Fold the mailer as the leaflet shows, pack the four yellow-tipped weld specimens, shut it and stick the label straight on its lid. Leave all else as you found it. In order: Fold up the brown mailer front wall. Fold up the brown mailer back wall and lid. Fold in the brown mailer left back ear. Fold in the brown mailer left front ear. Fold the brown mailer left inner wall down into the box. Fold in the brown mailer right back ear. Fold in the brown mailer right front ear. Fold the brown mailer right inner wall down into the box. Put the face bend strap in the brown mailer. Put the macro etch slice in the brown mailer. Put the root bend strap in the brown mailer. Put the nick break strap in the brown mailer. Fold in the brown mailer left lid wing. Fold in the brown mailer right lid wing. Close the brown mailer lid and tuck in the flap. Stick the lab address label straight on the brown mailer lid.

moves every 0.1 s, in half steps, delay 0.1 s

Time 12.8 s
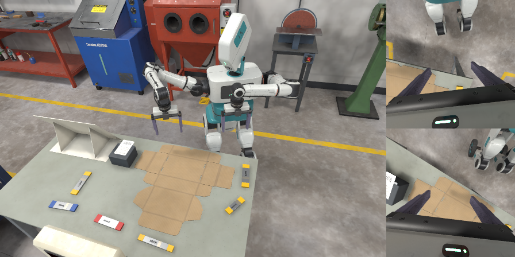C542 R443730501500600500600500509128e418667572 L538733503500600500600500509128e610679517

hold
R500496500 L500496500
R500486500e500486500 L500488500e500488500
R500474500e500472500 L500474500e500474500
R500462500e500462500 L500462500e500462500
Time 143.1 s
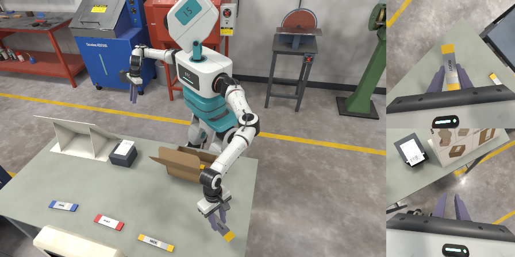C542 R381715558475595482440500580025e389669643 L508736363511598486422500438037e543664435

R500500500 B502500580
B502500582
L500498500 B502500584
B502500584
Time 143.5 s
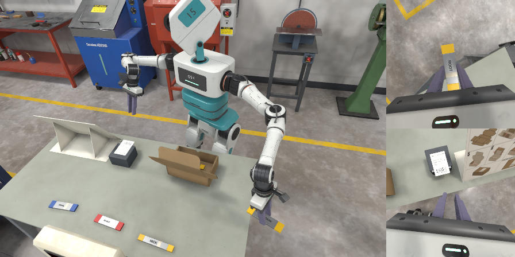C542 R386715528481595476422500563025e373669612 L557736369514598489439500421037e573664447

B502500585
B502501586
B502501586
B502500586
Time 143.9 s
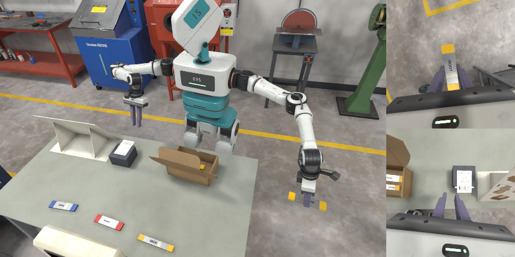C542 R400715498487595472408500540025e365669576 L605736389516598493462500408037e601664469

B502500586
B502500585
B502500584
B502500583
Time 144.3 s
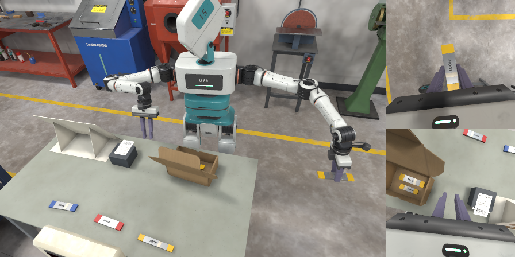C542 R421715473495595470401500515025e367669539 L647736421517598497487500401037e622664496

B502500582
B502500580
B502500577
B502500575
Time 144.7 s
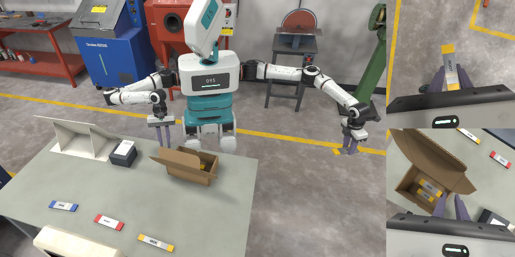C542 R446715455503595470400500490025e378669505 L679736460517598502512500401037e636664528

B501500572
B501500570
B502500567
B502500563
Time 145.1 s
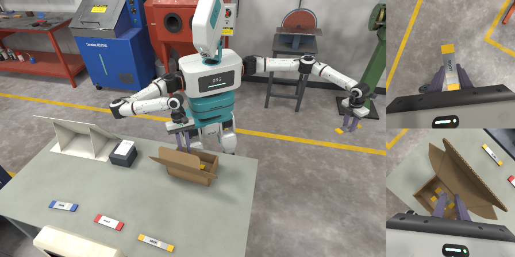C542 R472715444509595471405500468025e394669479 L697736501517598505534500406037e640664557

R498500499 B502501559
L498496499 B501501556
B501500553
B501500548
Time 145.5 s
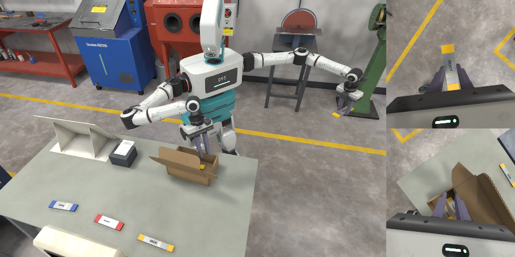C542 R494715440515595473413500451025e411669459 L706736537515598508550500414037e640664582

R497500501 L499496497 B501500543
B501500539
B501500535
R498500499 L498496499 B501500530
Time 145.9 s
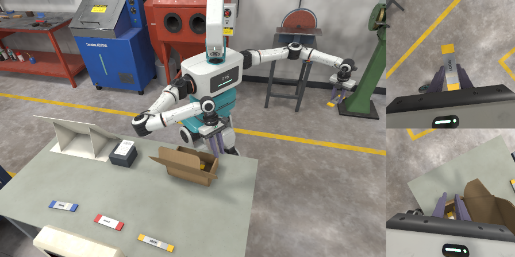C542 R511715440518595475420500440025e426669448 L708736564514598510562500421037e636664600

B500500525
L499496497 B500500520
B500500515
R498500499501502498500 L499496497500502500500 B501500510
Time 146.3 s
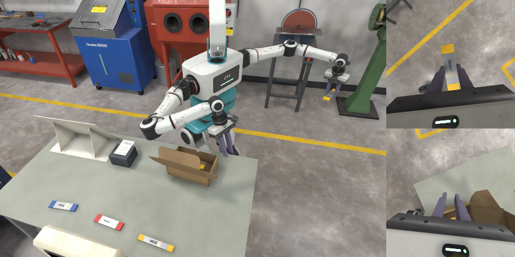C542 R521715440520595477425500434025e436669442 L707736580513598512568500426037e633664610

B500500505
R498500499500500500500
hold
hold
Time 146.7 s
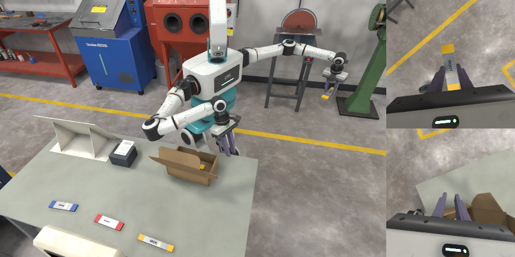C542 R523715441521595477426500433025e438669441 L706736584513598512568500427037e632664612

hold
R475492464498500499540
R449484425497500496540
R439482409497500496540
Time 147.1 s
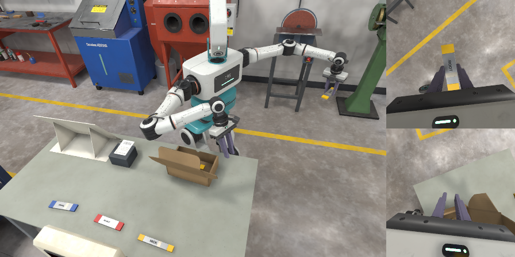C542 R520714435521595476426500433025e435669442 L707737584513598512568500427037e632664612

R438482411497500496540
R441480413495500496500
R441480413
R440482412496500498500
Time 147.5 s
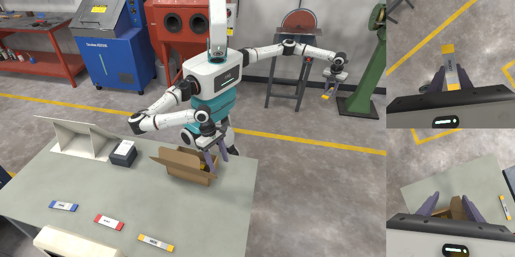C542 R506710416524594474426501433073e421667450 L706736584513598512568500427037e632664612

R440482410495500497500
R440482412495500497500
R439486414495500497500
R434502420495500496500
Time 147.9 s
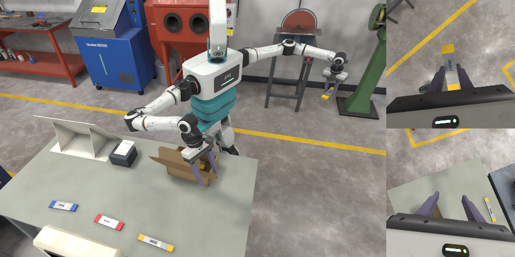C542 R493706397526592472426500432073e416667454 L706736584513598512568500427037e632664612

R425520429495500496500
R422538441495500497500
R421548452495500497500
R421554456495500497500
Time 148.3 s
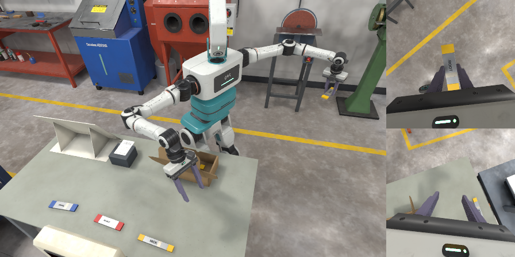C542 R477711383529591470427501432073e411666459 L706736584513598512568500427037e632664612

R419556456495500497500
R419556456497500496500
R420556458497500496500e492504507
R421556456495500497500e495508502
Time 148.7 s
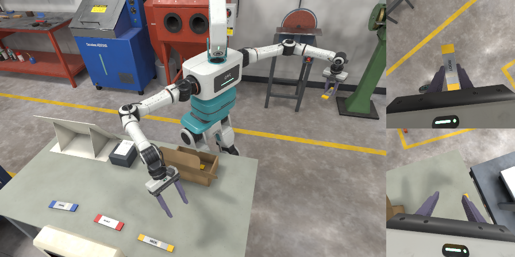C542 R460723373531589468427501432073e407665463 L706736584513598512568500427037e632664612

R421554456495500497500
R421554456495500497500
R422556459496500498500
R436546466496500498500
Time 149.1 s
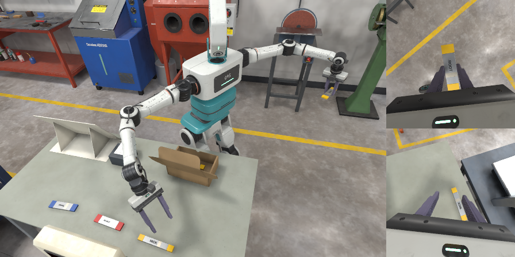C542 R442735364533587465427500432073e408666462 L706736584513598512568500427037e632664612

R455536474
R470530484498502499500
R481528489
R489520495
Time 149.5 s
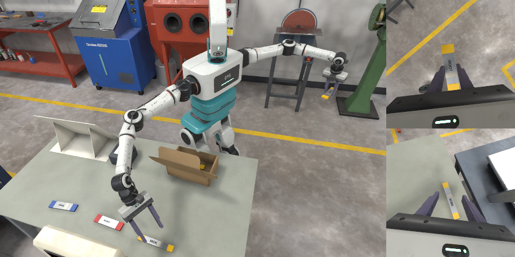C542 R433743359535586464427501432073e412669457 L706736584513598512568500427037e632664612

R496510498
R498504499
hold
hold
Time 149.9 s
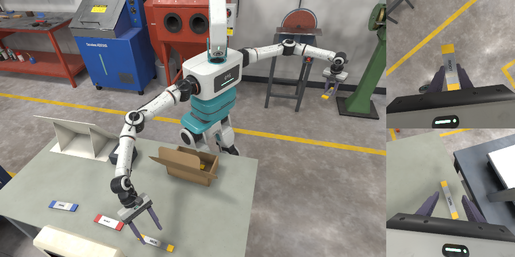C542 R432745359534586463427500432073e414670456 L706736584513598512568500427037e632664612

hold
R500546500500498500492
R501590498499498502500
R502594496
R498566499
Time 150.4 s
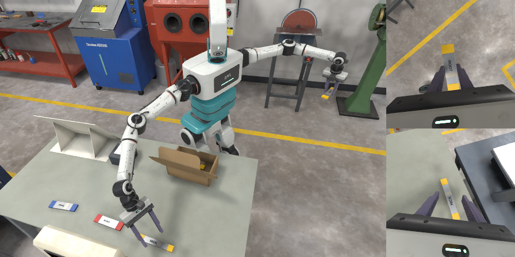C542 R433755358534587464427500431073e417672454 L706736584513598512568500427037e632664612

R497534501
hold
hold
R500504500502500501460
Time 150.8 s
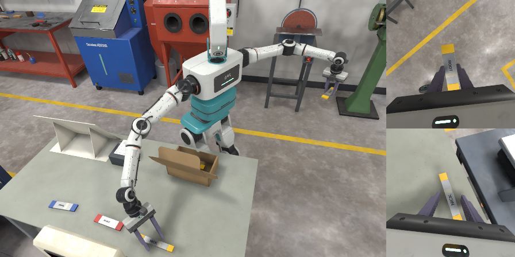C542 R432763358534586463427500432065e420676452 L706736584513598512568500427037e632664612

R500504500502500501460
R499504497500500500460
R502508501500500500490
R501506498500500500490
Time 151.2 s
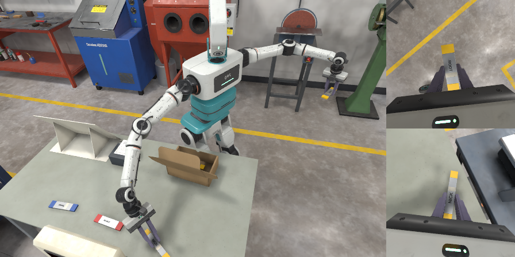C542 R432763358534587464427500432025e420676451 L706736584513598512568500427037e632664612

R501506498500500500490
R501502498499500502490
R500484500
R500458500
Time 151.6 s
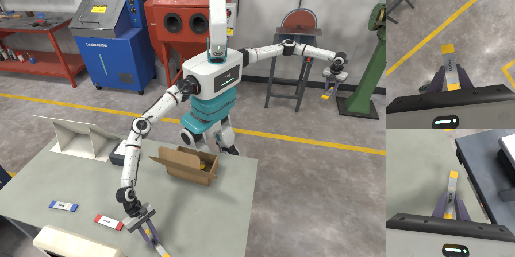C542 R432763358534587463427499432025e420676452 L706736584513598512568500427037e632664612

R501422498
R500398500
R500396500
R500410500
